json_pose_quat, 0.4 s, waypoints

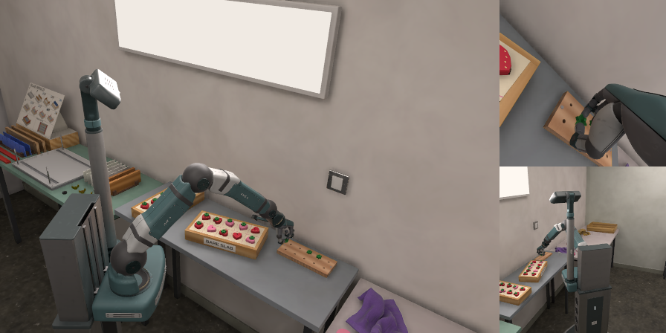R 635 308 66, 15 -15 -98, 72 69 0, 6, tips 18 32 106, 18 61 108, 6 45 63. Camera 366 -966 1081, 6 89 -46, 100 -4 6
{"arm": {"position": [0.635, 0.308, 0.066], "rotation": [0.099, 0.392, 0.914, -0.040], "gripper": 0.006, "thumb": [0.018, 0.032, 0.106], "index": [0.018, 0.061, 0.108], "middle": [0.006, 0.045, 0.063]}}

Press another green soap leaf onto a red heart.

{"arm": {"position": [0.541, 0.376, 0.082], "rotation": [0.079, 0.342, 0.936, -0.029], "gripper": 0.000, "thumb": [0.018, 0.039, 0.102], "index": [0.020, 0.053, 0.104], "middle": [0.006, 0.044, 0.063]}}
